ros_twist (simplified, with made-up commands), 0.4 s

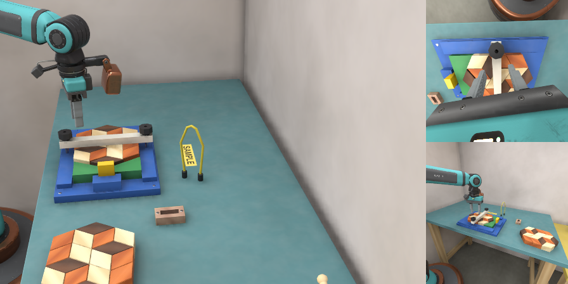R 365 -314 133, 0 0 -100, 6 100 0, 48. Base. Camera 111 -1746 757, 37 82 -44, 91 -41 0

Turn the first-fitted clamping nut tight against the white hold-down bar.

twist: {linear: {x: 0.260, y: -0.073, z: -0.017}, angular: {x: 0.00, y: -0.01, z: -0.16}}
gripper: {position: 0.048}
cmd_vel: {linear: {x: 0.000, y: 0.000}, angular: {z: 0.000}}
